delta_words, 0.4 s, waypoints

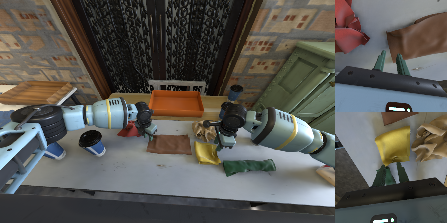R 243 506 269, -1 100 -3, 8 3 100, 30. L -113 565 353, 1 100 -2, 85 -2 -52, 30. Base. Head 3 45. Camera 630, 0 71 71, 100 0 0

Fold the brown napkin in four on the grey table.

R right 42 up 10 near 36 tipaway 2 ccw 1 L right 5 down 11 near 7 tipaway 1 ccw 27 tipleft 1 B500500500
